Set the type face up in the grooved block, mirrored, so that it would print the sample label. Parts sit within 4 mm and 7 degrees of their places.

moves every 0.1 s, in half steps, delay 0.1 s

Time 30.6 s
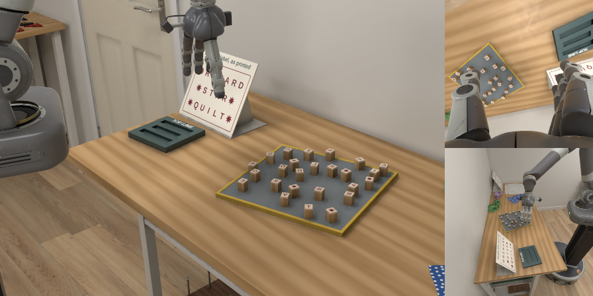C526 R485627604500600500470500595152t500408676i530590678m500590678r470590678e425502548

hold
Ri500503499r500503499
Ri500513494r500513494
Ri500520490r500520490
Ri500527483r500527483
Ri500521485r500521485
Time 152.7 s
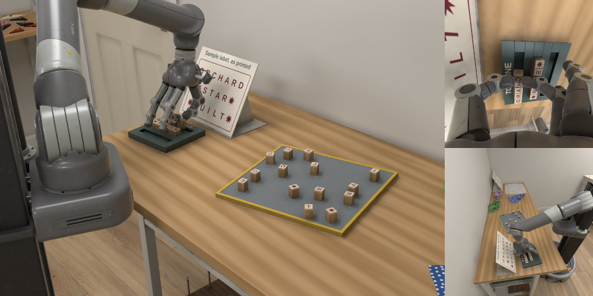C526 R460678662486598486431481430011t500480658i530595676m500515660r470595676e400572614

R496506495514500486500m500493497
R495508497511500488500
R496510498
R497508500502500499500
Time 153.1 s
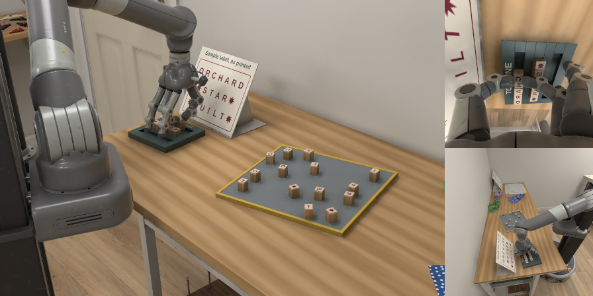C526 R459680662494600494430491429011t500481658i530595676m500515660r470595676e394570610

hold
R500502500
hold
R500500500
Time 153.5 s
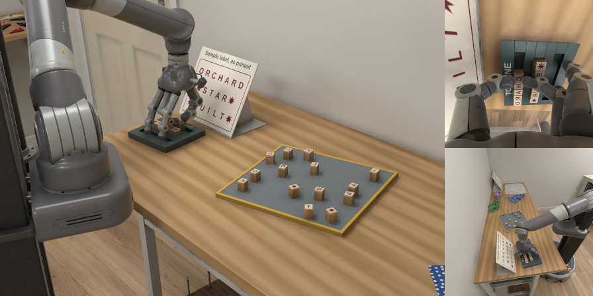C526 R459680662494600495430492429011t500481657i530595676m500516661r470595676e393569610

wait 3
Rt500504498m500492497
Rt500502499m500497499
Rt500499500m500501500
Rt500498500m500502500
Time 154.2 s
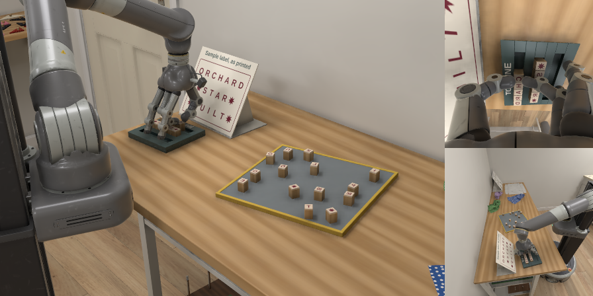C526 R459680662494600495430492429011t500481657i530595676m500516661r470595676e393569610

Rt500496500m500504500
Ri500504498m500505500r500504498
Ri500516491m500503499r500516491
Ri500520488r500522487
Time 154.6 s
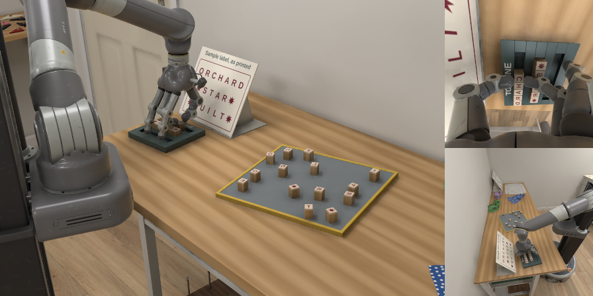C526 R459680662494600495430492429019t500478657i530597675m500520661r470597675e393570610

Ri500516490r500519488
R500490500t500500501i500514490r500514490
R500478500i500510492r500509493
R502466499i500507494
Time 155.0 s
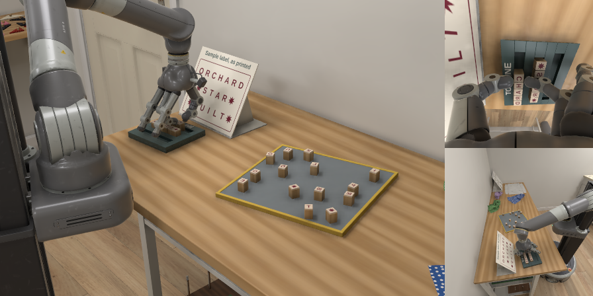C526 R459679662494600495430492429020t500477658i530619662m500521660r470620661e393568609

R502460499i500504496
R508468491500504500500r500502498
R519482479500508500500
R542488456500514500500
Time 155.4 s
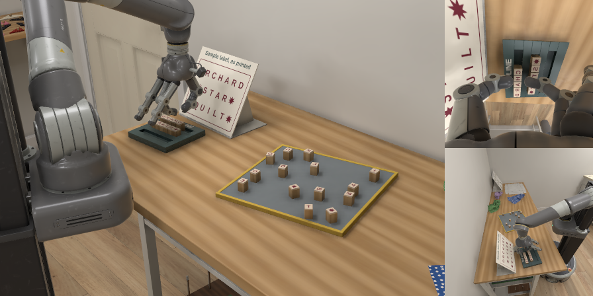C526 R461672661495600495428493431020t500478658i530624657m500521660r470623659e394565606

R563490432500522500500
R579490416500528500500r500503497
R586490408500530500500
R589494406499532498500
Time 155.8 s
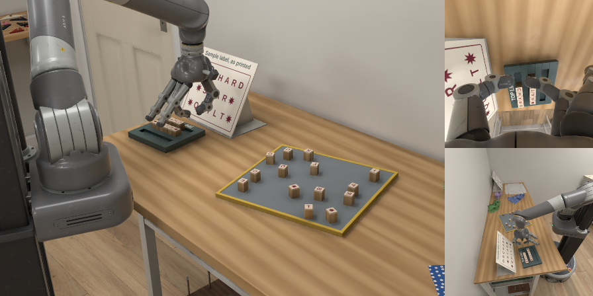C526 R473670648494600496419493442020t500478658i530624657m500521660r470623659e398562605

R589498406499534498500
R589500406499532498500
R587500404499532498500
R587498404499532498500
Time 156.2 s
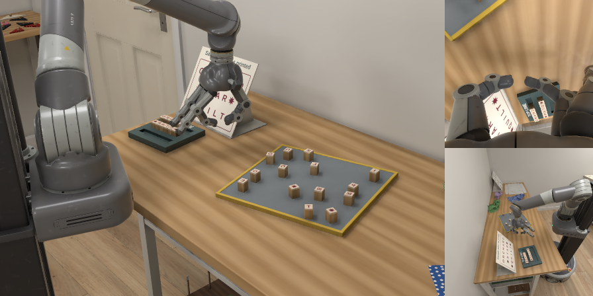C526 R492669627493600498407493464020t500478658i530624657m500521660r470622659e409560605

R589498406499532498500
R589500406500532497500
R589502406500532497500
R589500406499532498500
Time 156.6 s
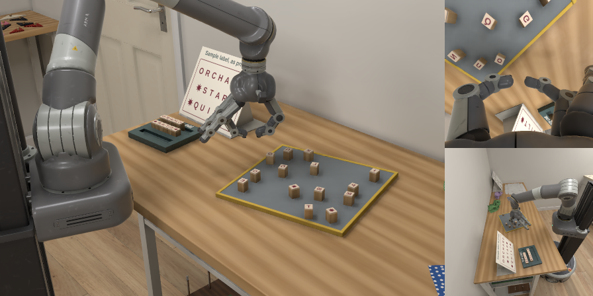C526 R512669605494600499401494488020t500478658i530624657m500521660r470622659e425562606

R589498406499532498500
R587500404500532497500
R587500404500532497500
R587500407499532498500
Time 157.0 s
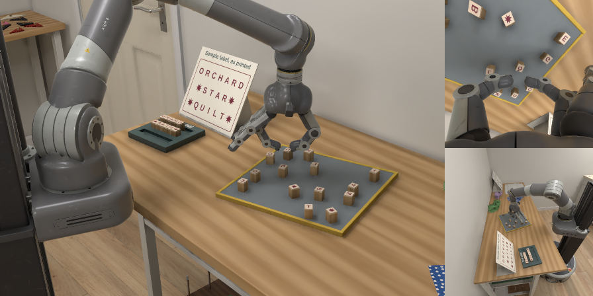C526 R534669581494600501402494517020t500478658i530624657m500521660r470622659e450568604

R587500407499532498500
R584504410500532497500
R581508415500528497500
R563510432499522496500
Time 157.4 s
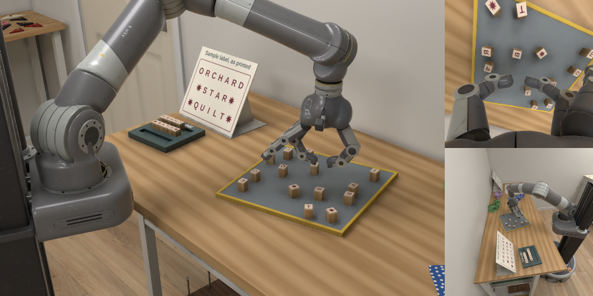C526 R553670561494600502409494540020t500478658i530624657m500521660r470622659e471577596

R545510451499516496500
R526510474500510497500
R512510490
R503506498499502498500
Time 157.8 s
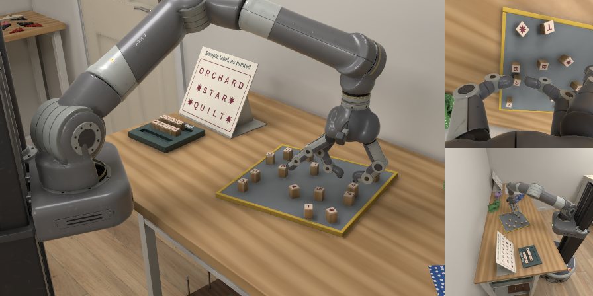C526 R561672551495600503413495550020t500478658i530624657m500521660r470622659e478580592

R500502500
hold
hold
R498518497
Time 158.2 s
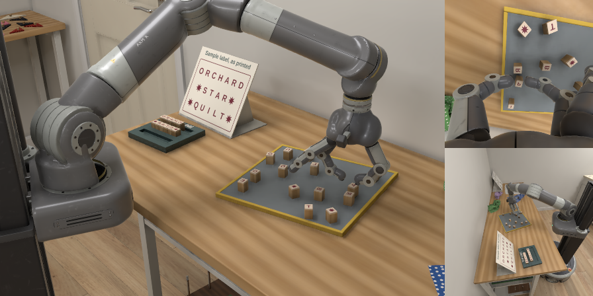C526 R562673551496600502414496551020t500478658i530624657m500521660r470622659e479581592

R496536495500502500500
R498536497
R499524498
R499514498
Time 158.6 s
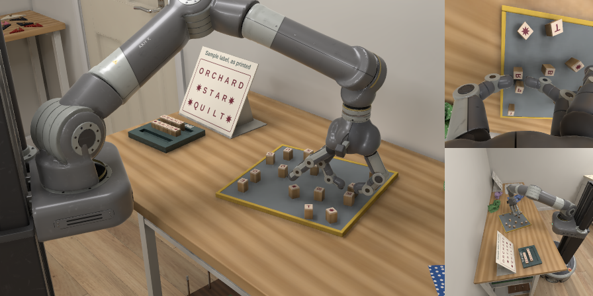C526 R561679550496600502414495551020t500478658i530624657m500521660r470622659e480584593

R499508498t500504500m500496500r500502498
Rt500505500m500495500
R500500500m500495500
Rt500504500m500495500r500503497
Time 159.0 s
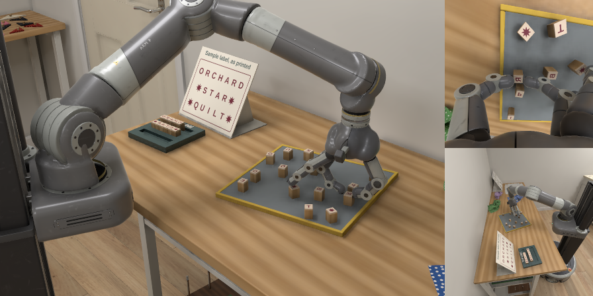C526 R561681550496600502414495551014t500480658i530624657m500518660r470622660e480585594

Rt500499500m500499500
Rt500501498i500498502m500497498r500502498
Rt500503497i500495504m500494496r500499501
Rt500504497i500493506m500493496r500494504
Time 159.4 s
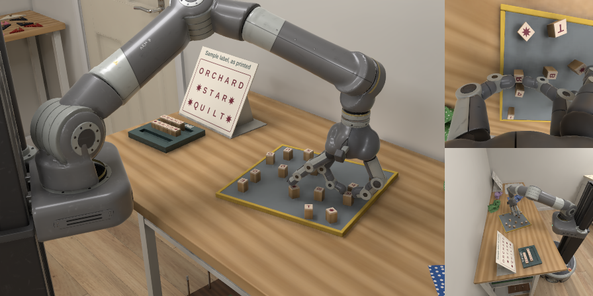C526 R561681550496600502414496551012t500481658i530624657m500516660r470621661e480585593

R500498500i500492506r500492506
R500490500t500505498i500492506m500492497r500492506
R500478500i500492506r500492505
R500462500t500505497i500492505r500492505
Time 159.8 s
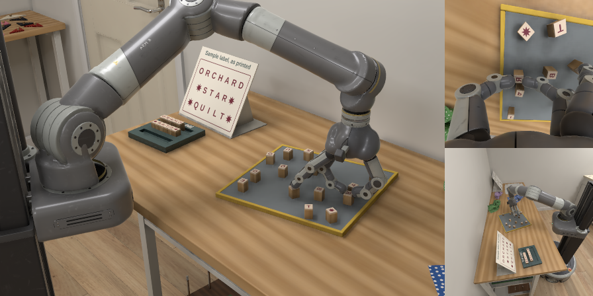C526 R561679550496600502414496551012t500481658i530614665m500516660r470612667e480583593

R498454501i500492505r500493504
R490464510500496500500i500492505r500492504
R479480525500490500500i500492504r500493504
R458488547501482502500i500492504r500494503
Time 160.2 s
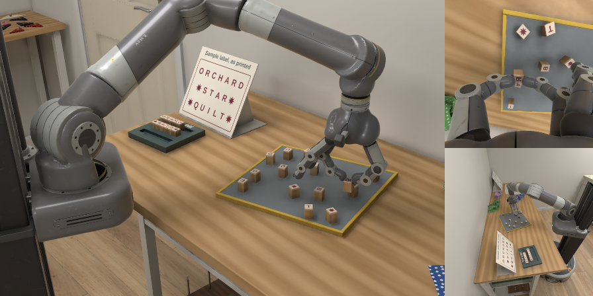C526 R560671552496600502413496549011t500481658i530604671m500516660r470602673e475579594

R438490567502476503500i500493504r500495502
R424490581501472504500
R419492588500470503500i500496502r500497501
R418496589500468503500
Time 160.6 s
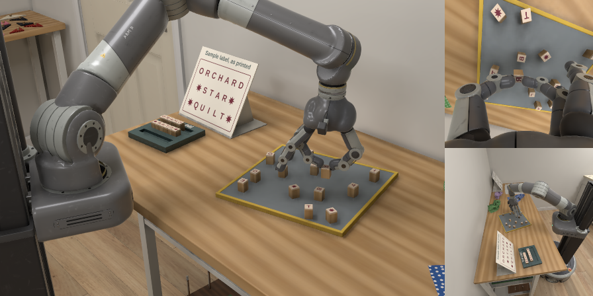C526 R548669565495600502406494534011t500481658i530597675m500516660r470596676e464573599

R418498589499466506500
R419498591499466506500
R416500590501468504500
R416500590501468504500
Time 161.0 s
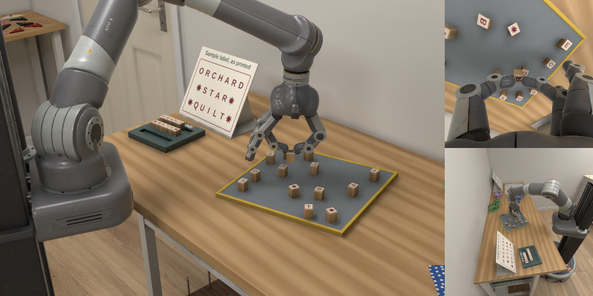C526 R530668585493600501401493510011t500481658i530594676m500516660r470595676e444566605

R419500591499468506500e430478499
R419500591499468506500e433482497
R418500589501468504500
R416500590500468503500
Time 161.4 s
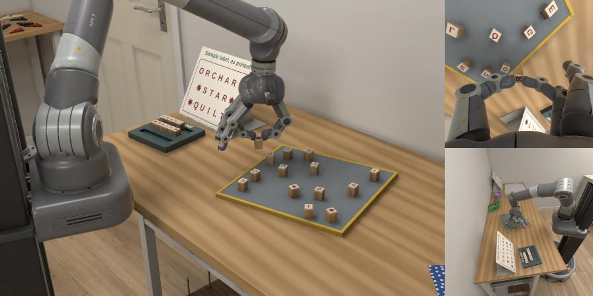C526 R509668608490599498402490482011t500481658i530594676m500516660r470595676e423561605

R418500589498468504500
R418500589499468506500
R419500591499468506500
R419500591500466503500
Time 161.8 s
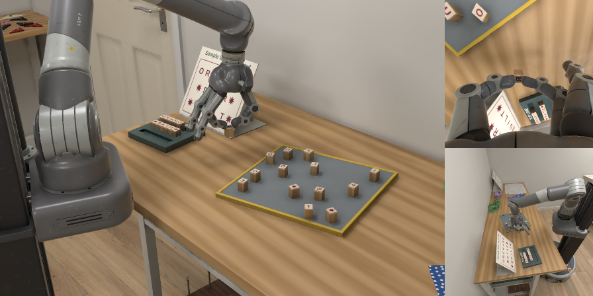C526 R491668628489599494410487458011t500481658i530594676m500516660r470595676e411561605

R418502589500468503500
R421504584498470504500
R429508577500472503500
R445510562500478503500
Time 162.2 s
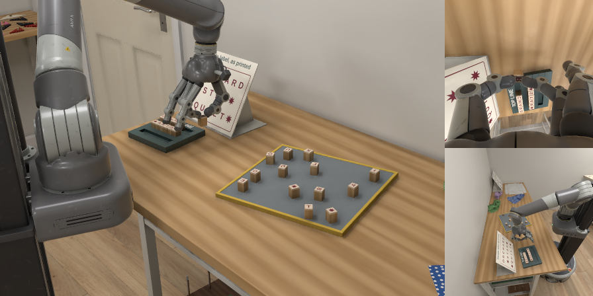C526 R473669648489599490423485438011t500481658i530594676m500516660r470595676e402563607

R460510542500484503500
R478510523501492502500
R492510509
R500506503501498502500
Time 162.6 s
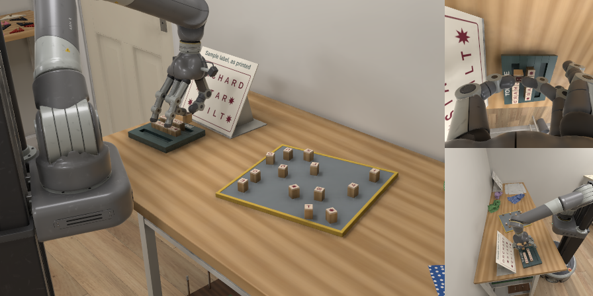C526 R465671656489599488430484430011t500481658i530594676m500516660r470595676e400566609

hold
R500500500
hold
R498502501
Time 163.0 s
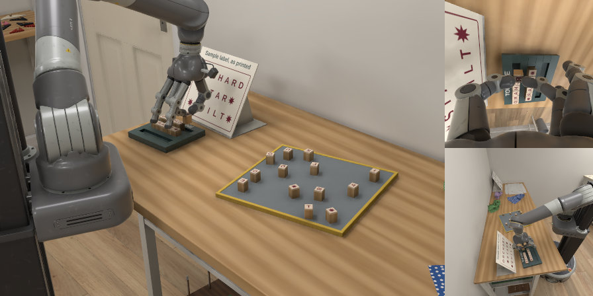C526 R465672656488599489431484429011t500481658i530594676m500516660r470595676e401566609

R493514508495502504500
R487526516492500506500
R490528513494500505500
R497520505
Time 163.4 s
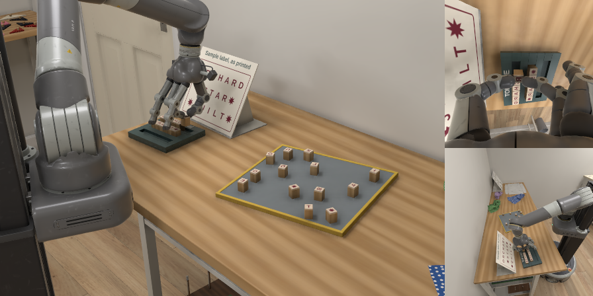C526 R463676659486598485431479430011t500481658i530594676m500516660r470595676e402570613

R501510502
R501506502
R501502502
R501502502503500498500
